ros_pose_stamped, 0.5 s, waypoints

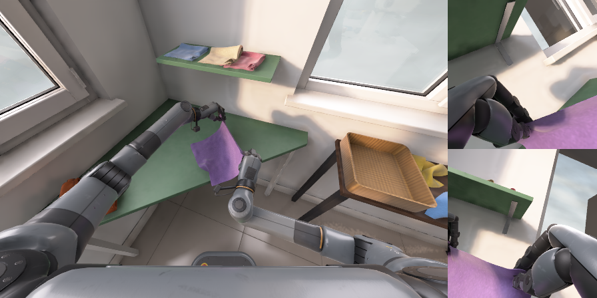R 499 -89 910, 86 -5 -50, 44 -40 80, 0, tips 16 39 124, 24 50 125, 6 51 125, -13 48 121. L 732 9 910, 28 -55 -78, -52 60 -61, 0, tips 13 -43 123, 24 -52 125, 6 -54 126, -13 -47 121. Base. Head 0 50. Camera 127 0 1398, 64 0 -77, 0 -100 0
right_pose: {position: {x: 0.4990, y: -0.0892, z: 0.9102}, orientation: {x: 0.733, y: 0.462, z: 0.407, w: 0.291}}
right_gripper: {position: 0.0000}
right_thumb: {thumb_x: 0.0155, thumb_y: 0.0392, thumb_z: 0.1239}
right_index: {index_x: 0.0237, index_y: 0.0502, index_z: 0.1248}
right_middle: {middle_x: 0.0056, middle_y: 0.0515, middle_z: 0.1249}
right_ring: {ring_x: -0.0126, ring_y: 0.0476, ring_z: 0.1212}
left_pose: {position: {x: 0.7323, y: 0.0085, z: 0.9103}, orientation: {x: -0.305, y: 0.894, z: -0.325, w: 0.045}}
left_gripper: {position: 0.0000}
left_thumb: {thumb_x: 0.0132, thumb_y: -0.0426, thumb_z: 0.1234}
left_index: {index_x: 0.0239, index_y: -0.0525, index_z: 0.1254}
left_middle: {middle_x: 0.0056, middle_y: -0.0541, middle_z: 0.1262}
left_ring: {ring_x: -0.0126, ring_y: -0.0473, ring_z: 0.1214}
base: {forward: 0.0000, left: 0.0000, turn_left: 0.000}
head: {pan: 0.001, tilt: 0.881}

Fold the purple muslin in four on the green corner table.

right_pose: {position: {x: 0.5129, y: -0.1233, z: 0.8848}, orientation: {x: 0.727, y: 0.472, z: 0.395, w: 0.305}}
right_thumb: {thumb_x: 0.0203, thumb_y: 0.0700, thumb_z: 0.1094}
right_index: {index_x: 0.0218, index_y: 0.0315, index_z: 0.1159}
right_middle: {middle_x: 0.0056, middle_y: 0.0409, middle_z: 0.1195}
right_ring: {ring_x: -0.0121, ring_y: 0.0476, ring_z: 0.1212}
left_pose: {position: {x: 0.7487, y: -0.0249, z: 0.8870}, orientation: {x: -0.322, y: 0.884, z: -0.338, w: 0.044}}
left_thumb: {thumb_x: 0.0207, thumb_y: -0.0718, thumb_z: 0.1098}
left_index: {index_x: 0.0220, index_y: -0.0316, index_z: 0.1156}
left_middle: {middle_x: 0.0056, middle_y: -0.0416, middle_z: 0.1198}
left_ring: {ring_x: -0.0121, ring_y: -0.0473, ring_z: 0.1214}
base: {forward: 0.0001, left: 0.0000, turn_left: 0.000}
